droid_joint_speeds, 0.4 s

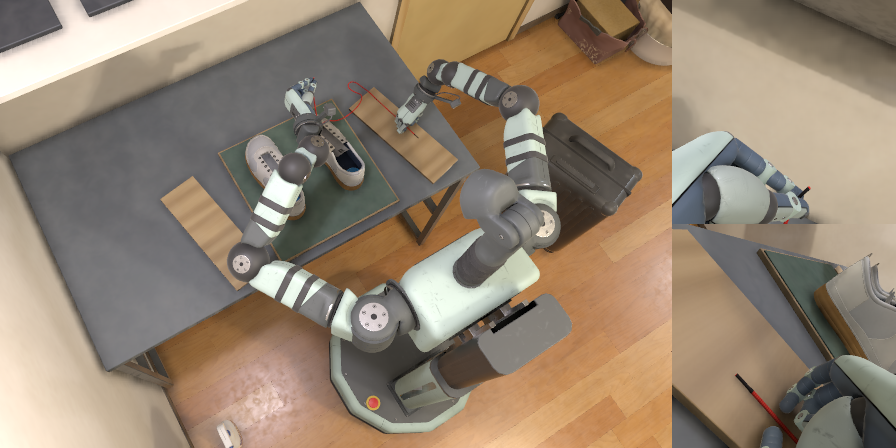R joints 104 33 34 63 17 -61 -131, 540 -255 767, 0 -1 -100, -18 98 -1, 7, tips 15 25 91, 15 54 91, 6 36 62, -8 34 56. L joints 84 36 123 106 50 45 6, 620 37 1107, 49 -82 -28, -86 -51 -1, 0, tips 11 -35 106, 14 -45 106, 5 -38 54, -8 -36 48. Torso joints 640. Base. Camera -35 455 2260, 26 -23 -94, -52 -85 6

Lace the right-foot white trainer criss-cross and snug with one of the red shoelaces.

[0.00, 0.01, 0.00, 0.01, 0.00, 0.00, 0.00, 0.99, 0.000, 0.010, 0.000, 0.001, -0.016, 0.000, 0.000, 0.000, 0.000, 0.000, 0.000, 0.000, 0.00, 0.00, 0.00, 0.00, 0.00, 0.00, 0.00, 1.00, 0.000, 0.000, 0.000, 0.000, 0.000, 0.000, 0.000, 0.000, 0.000, 0.000, 0.000, 0.000, 0.000, 0.000, 0.000, 0.000]
